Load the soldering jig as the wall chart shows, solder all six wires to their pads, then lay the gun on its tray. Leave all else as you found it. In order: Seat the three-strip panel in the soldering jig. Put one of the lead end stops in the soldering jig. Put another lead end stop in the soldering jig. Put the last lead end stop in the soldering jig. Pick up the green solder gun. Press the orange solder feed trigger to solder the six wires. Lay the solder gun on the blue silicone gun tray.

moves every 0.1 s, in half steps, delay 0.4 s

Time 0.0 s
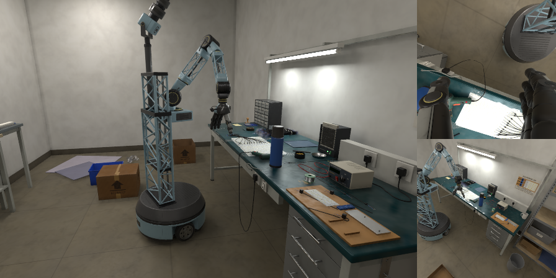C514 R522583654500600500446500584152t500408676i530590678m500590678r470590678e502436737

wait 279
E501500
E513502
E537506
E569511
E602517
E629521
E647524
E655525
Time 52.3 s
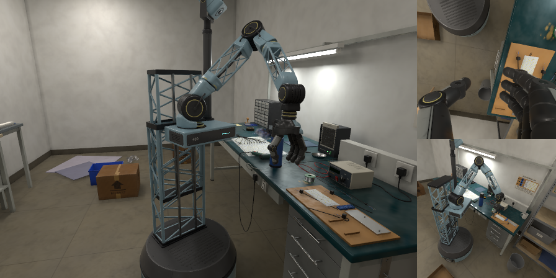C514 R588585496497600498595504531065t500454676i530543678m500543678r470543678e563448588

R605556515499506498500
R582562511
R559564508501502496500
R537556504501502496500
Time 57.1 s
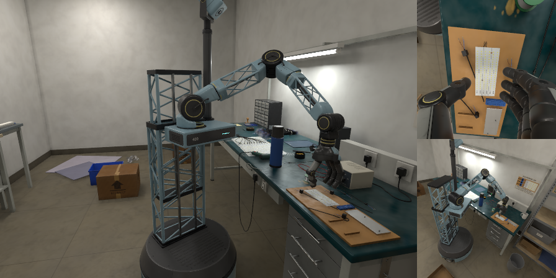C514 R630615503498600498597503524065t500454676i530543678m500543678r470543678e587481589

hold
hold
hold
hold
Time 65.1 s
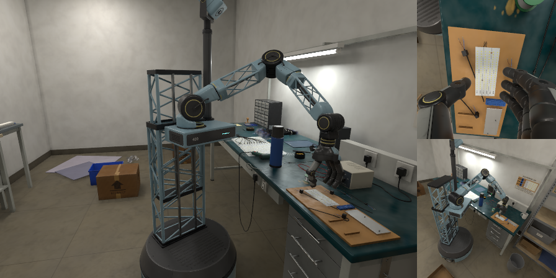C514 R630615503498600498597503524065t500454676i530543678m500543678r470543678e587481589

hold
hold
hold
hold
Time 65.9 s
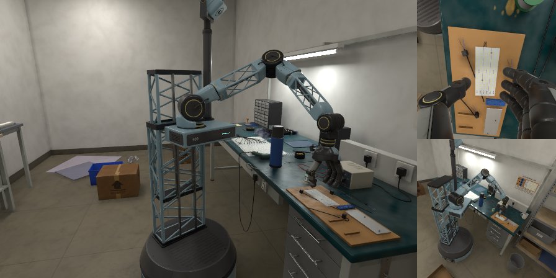C514 R630615503498600498597503524065t500454676i530543678m500543678r470543678e587481589

hold
hold
hold
hold
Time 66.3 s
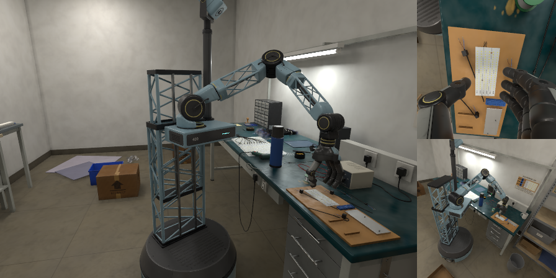C514 R630615503498600498597503524065t500454676i530543678m500543678r470543678e587481589

hold
hold
hold
hold
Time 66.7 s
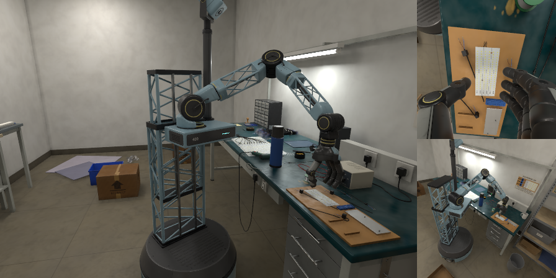C514 R630615503498600498597503524065t500454676i530543678m500543678r470543678e587481589

hold
hold
hold
hold
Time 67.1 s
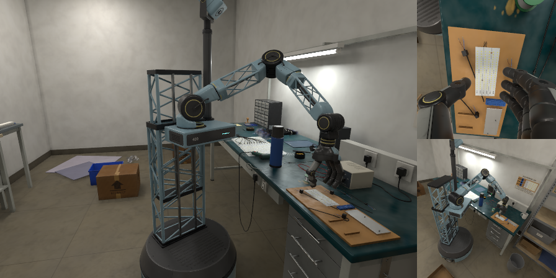C514 R630615503498600498597503524065t500454676i530543678m500543678r470543678e587481589

hold
hold
hold
hold
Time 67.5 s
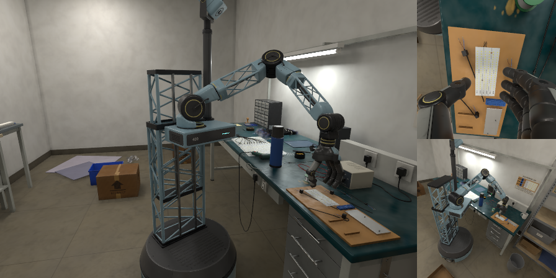C514 R630615503498600498597503524065t500454676i530543678m500543678r470543678e587481589

hold
hold
hold
hold
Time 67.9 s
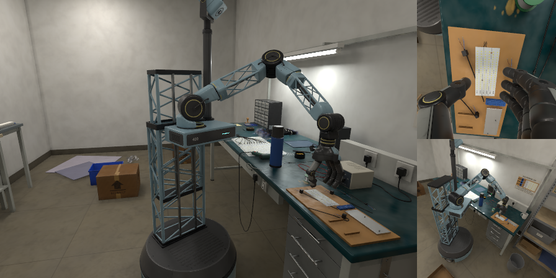C514 R630615503498600498597503524065t500454676i530543678m500543678r470543678e587481589

hold
hold
hold
hold
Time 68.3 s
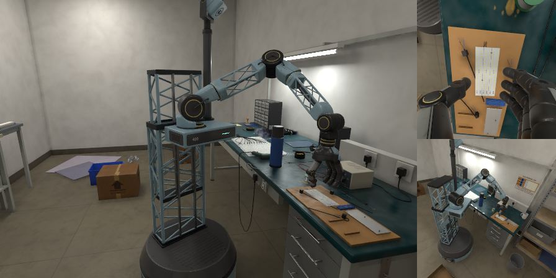C514 R630615503498600498597503524065t500454676i530543678m500543678r470543678e587481589

hold
hold
hold
hold
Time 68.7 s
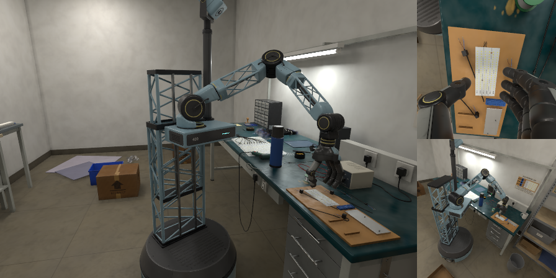C514 R630615503498600498597503524065t500454676i530543678m500543678r470543678e587481589

hold
hold
hold
hold
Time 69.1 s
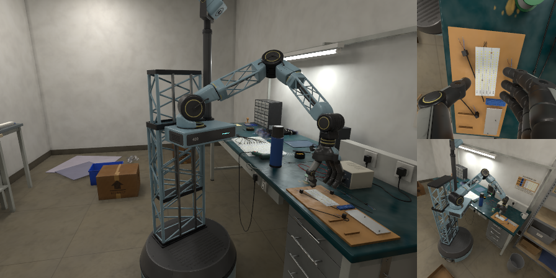C514 R630615503498600498597503524065t500454676i530543678m500543678r470543678e587481589

hold
hold
hold
hold
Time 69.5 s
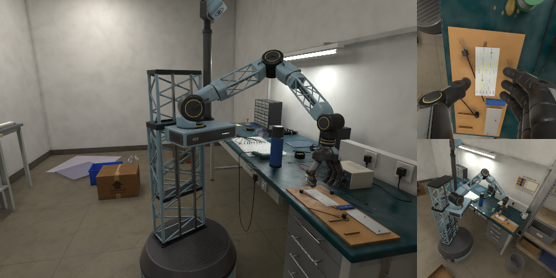C514 R630615503498600498597503524065t500454676i530543678m500543678r470543678e587481589

hold
hold
hold
hold
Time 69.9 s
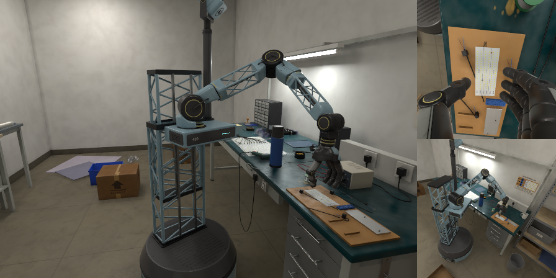C514 R630615503498600498597503524065t500454676i530543678m500543678r470543678e587481589

hold
hold
hold
hold
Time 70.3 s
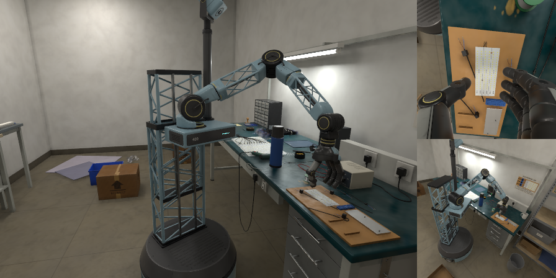C514 R630615503498600498597503524065t500454676i530543678m500543678r470543678e587481589

hold
hold
hold
hold
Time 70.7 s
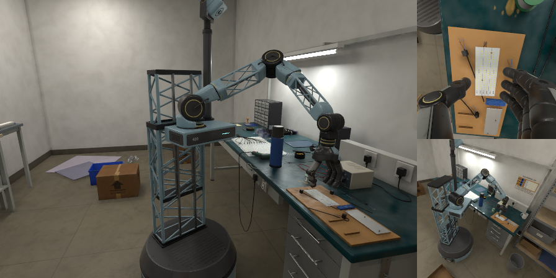C514 R630615503498600498597503524065t500454676i530543678m500543678r470543678e587481589

hold
hold
hold
hold
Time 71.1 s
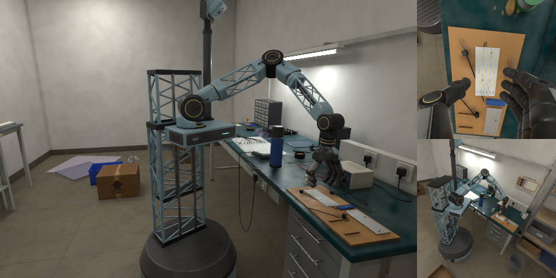C514 R630615503498600498597503524065t500454676i530543678m500543678r470543678e587481589

hold
hold
hold
hold
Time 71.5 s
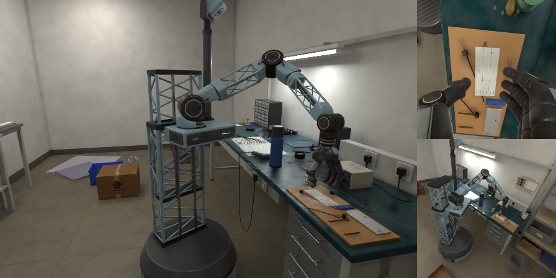C514 R630615503498600498597503524065t500454676i530543678m500543678r470543678e587481589

hold
hold
hold
hold
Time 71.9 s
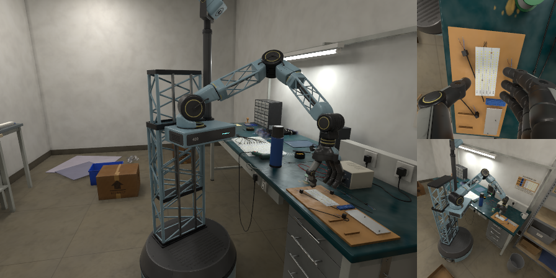C514 R630615503498600498597503524065t500454676i530543678m500543678r470543678e587481589

hold
hold
hold
hold
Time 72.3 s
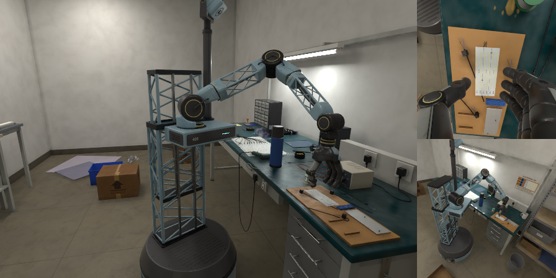C514 R630615503498600498597503524065t500454676i530543678m500543678r470543678e587481589

hold
hold
hold
hold
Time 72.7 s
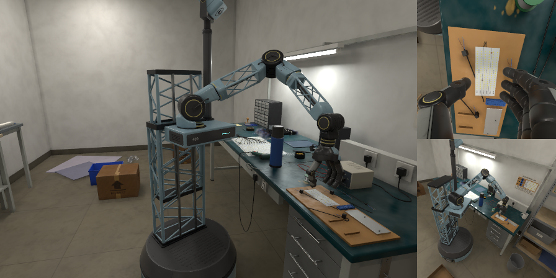C514 R630615503498600498597503524065t500454676i530543678m500543678r470543678e587481589

hold
hold
hold
hold
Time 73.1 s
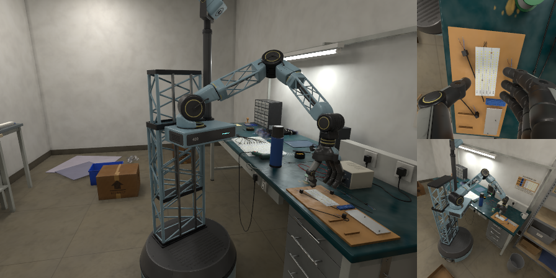C514 R630615503498600498597503524065t500454676i530543678m500543678r470543678e587481589

hold
hold
hold
hold
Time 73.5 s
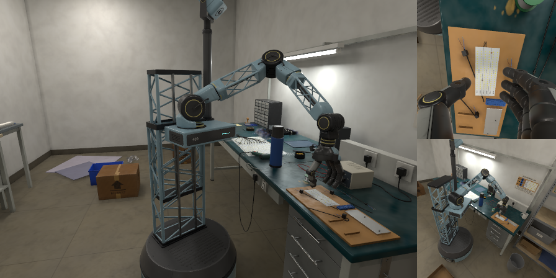C514 R630615503498600498597503524065t500454676i530543678m500543678r470543678e587481589

hold
hold
hold
hold
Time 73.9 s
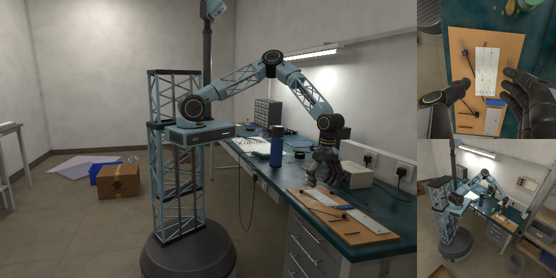C514 R630615503498600498597503524065t500454676i530543678m500543678r470543678e587481589

hold
hold
hold
hold
